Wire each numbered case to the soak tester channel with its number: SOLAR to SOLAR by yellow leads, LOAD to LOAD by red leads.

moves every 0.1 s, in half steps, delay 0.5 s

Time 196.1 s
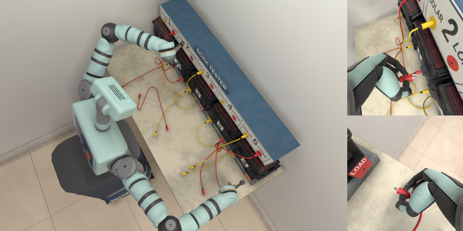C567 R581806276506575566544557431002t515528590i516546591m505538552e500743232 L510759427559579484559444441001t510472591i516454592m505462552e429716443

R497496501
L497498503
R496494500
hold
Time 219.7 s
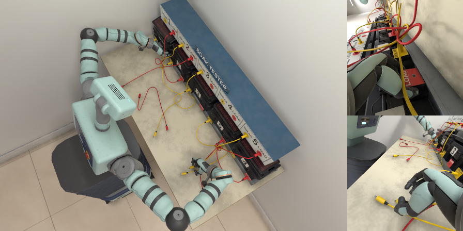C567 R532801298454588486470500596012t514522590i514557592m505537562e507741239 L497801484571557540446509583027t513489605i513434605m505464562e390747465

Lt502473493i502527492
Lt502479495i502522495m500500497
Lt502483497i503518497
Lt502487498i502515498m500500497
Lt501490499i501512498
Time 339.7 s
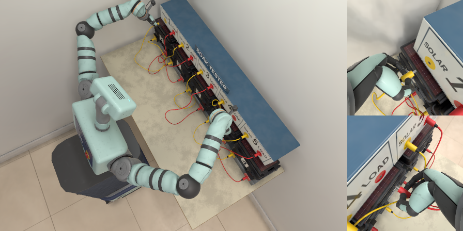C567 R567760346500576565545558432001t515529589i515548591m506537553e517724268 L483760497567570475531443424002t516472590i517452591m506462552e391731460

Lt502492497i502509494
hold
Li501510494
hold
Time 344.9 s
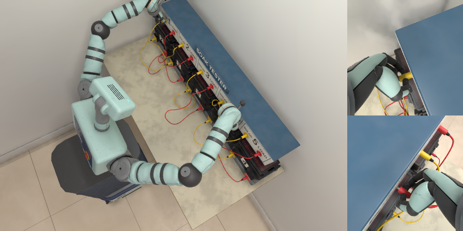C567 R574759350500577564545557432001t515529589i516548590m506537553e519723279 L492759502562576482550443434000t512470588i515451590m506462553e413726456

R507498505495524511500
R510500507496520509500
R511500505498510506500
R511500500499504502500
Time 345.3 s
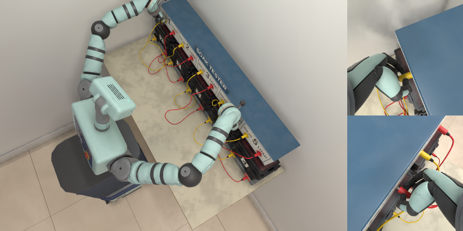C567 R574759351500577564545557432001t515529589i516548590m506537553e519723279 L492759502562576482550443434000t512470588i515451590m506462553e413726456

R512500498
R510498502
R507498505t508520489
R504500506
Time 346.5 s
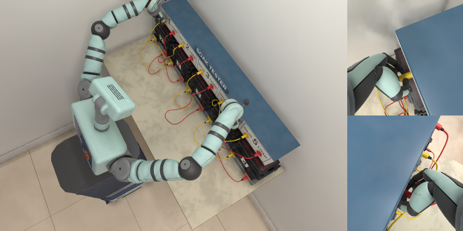C567 R575759352504578562531558425000t514530589i516548590m506537553e520723285 L492759502562576482550443434000t512470589i515451590m506462553e413726456

Rt505520487i505480486
hold
hold
R500500500t503511495i502488494 L503496497t503489494i502512494
R496500498t501500500i500499500 L500496496t501500500i500501500
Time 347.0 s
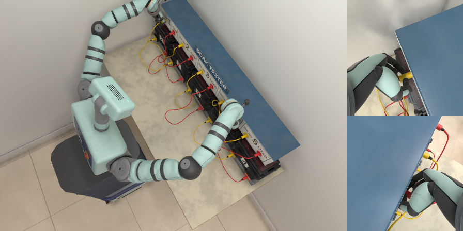C567 R576759352504578562531558425000t513530589i516548590m506537553e520723286 L492759502562576482550443434000t512470589i515451590m506462553e413726456

R494500498t501499500i500500499 Lt500501500i499500500
Rt501498500i499501499 L500494496t500502500i499499499
R495496496t500498500i499501499 L495492496t500502500i499499499
R493492491t500497501i499502500 L493490497t500503500i500498500
R490484483t500490501i499510500m500499504 L484482497t501509501i499492500m500501504
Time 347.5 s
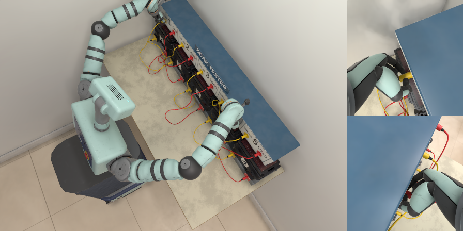C567 R576759352504578562531558425000t512530589i516548591m506537553e520723285 L492759502562576482550443434000t512470589i516451591m506462553e413726456

R485474478t500488500i498514500m500499506 L474474495t500512502i498486500m500502506
R471462481t500490501i498511501m500498506 L467462481t501511502i499489500m500501507
R453454488m499500505 L463454464t501506501i499494500m500500505
R431442483m499500504 L452444449m500500504
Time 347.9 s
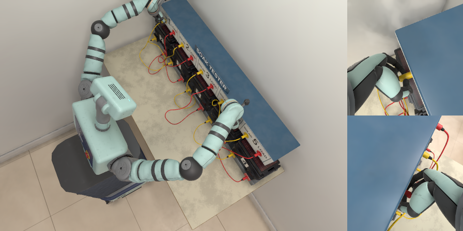C567 R576759352504578562531558425004t513527589i515550591m506537553e520722284 L492759502562576481550444434004t512472589i515449591m506462553e412725456

R416438472t501500500 L438440436
R409446454 L425446431e435512504
R410460437499500502500 L417458429e436530512
R414476426e478512425 L411474433e434540511
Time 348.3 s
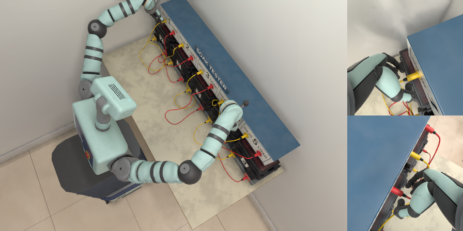C567 R572754348504578562531558425020t513516590i514562591m506536558e518720280 L487754500562576481550444434020t512483590i514437591m506464558e407724456

R419486421e483530423 L408484436e436542507
R426494420e484538430 L411492440e440540502
R435498424e483538438 L419496445e448536499
R450500439e485530454 L436496457
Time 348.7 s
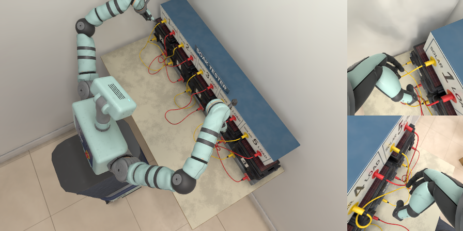C567 R555742342505578562532558425022t513515591i513564592m505536562e511714270 L474742488562576482549444434022t513485591i513436591m506464562e393723456

R464500458 L454498471
R481500479 L476498485
hold
hold
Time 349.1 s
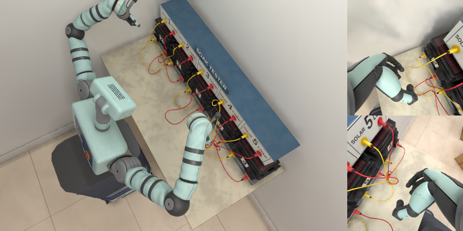C567 R537739326505578562532558425022t514515590i513564592m505536562e506720252 L455739474563576482549444434022t513485591i513436591m506464562e377732457

hold
hold
hold
hold
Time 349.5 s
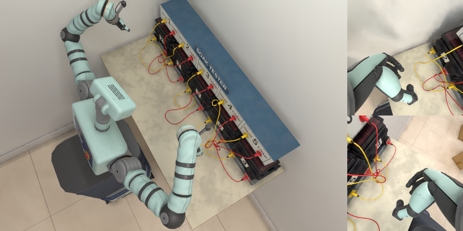C567 R529739316504578562531558425022t514515590i513564592m505536562e503725244 L444739467562576482549444434022t513485591i513436591m506464562e371737457

hold
hold
hold
hold
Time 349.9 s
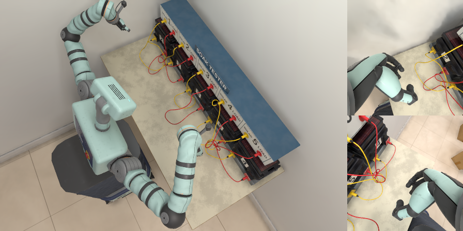C567 R529739316504579562531558425022t514515590i513564592m505536562e503724244 L445739467562576481550444434022t513485591i513436591m506464562e371737457

hold
hold
hold
hold
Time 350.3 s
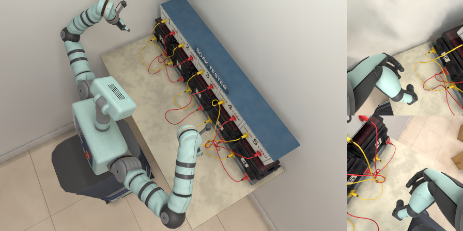C567 R529739316504579562531558425022t514515590i513564592m505536562e503724244 L445739467562576481550444434022t513485591i513436591m506464562e371737457

hold
hold
hold
hold
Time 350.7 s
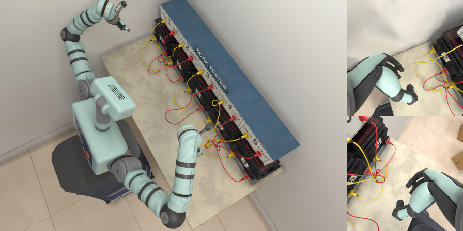C567 R529739316504579562531558425022t514515590i513564592m505536562e503724244 L445739467562576481550444434022t513485591i513436591m506464562e371737457

done
